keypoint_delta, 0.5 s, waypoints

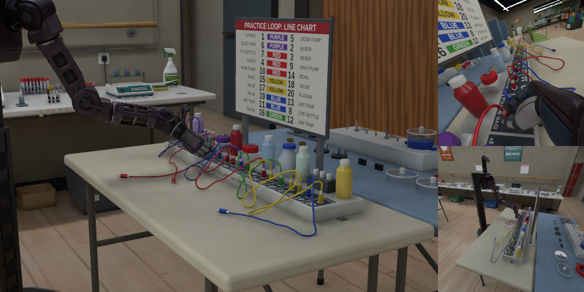R -22 463 1952, 73 58 37, 36 14 -92, 2, tips 11 27 105, 16 45 106, 5 38 53, -8 36 47, -19 35 43. Base. Camera 526, 0 22 97, 100 0 0

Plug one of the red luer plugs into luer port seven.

R500502499502502497499500505t504522491i501479490m500500501r500500500l501500500 B500500500
